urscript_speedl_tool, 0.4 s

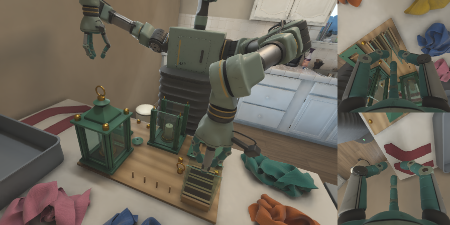R -307 169 754, 0 100 0, -98 0 -22, 34, tips 0 -25 146, 22 13 146, -22 13 146. L 132 327 312, 0 100 0, -35 1 -94, 23, tips 0 20 146, 17 -10 146, -17 -10 146. Base. Camera 530, 5 50 87, 100 -9 0

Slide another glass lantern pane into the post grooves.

speedl(in_tool([0.000, 0.000, 0.000, 0.00, 0.00, 0.00]), a=5) # right
rq_move(193) # right
set_thumb([0.000, 0.000, 0.000]) # right
set_index([0.000, 0.000, 0.000]) # right
set_middle([0.000, 0.000, 0.000]) # right
speedl(in_tool([0.000, -0.002, 0.027, 0.02, 0.01, 0.02]), a=5) # left
rq_move(213) # left
set_thumb([0.000, 0.000, 0.000]) # left
set_index([0.000, 0.000, 0.000]) # left
set_middle([0.000, 0.000, 0.000]) # left
set_base([0.000, 0.000, 0.000])
